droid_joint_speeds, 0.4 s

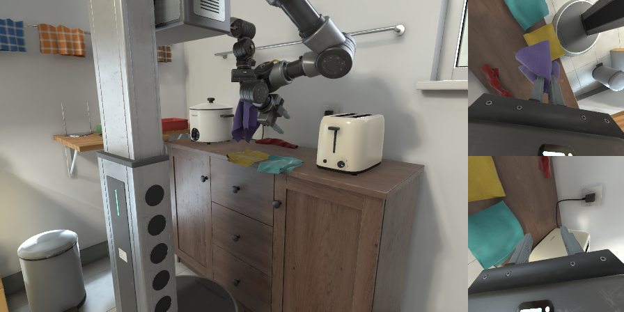R joints 44 31 -101 120 -70 -107 83, 405 -202 958, 81 -8 -58, 57 -5 82, 56. L joints 89 5 -109 99 -65 1 50, 436 13 1050, -10 -10 -99, -73 69 1, 10. Torso joints 943. Base. Camera -528 -755 1080, 74 64 -23, 65 -76 -1

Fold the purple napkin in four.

[0.01, 0.00, -0.01, 0.00, -0.01, 0.00, 0.01, 0.49, 0.00, -0.01, 0.00, -0.01, 0.00, 0.00, 0.00, 0.95, 0.000, 0.000, 0.000, 0.000]
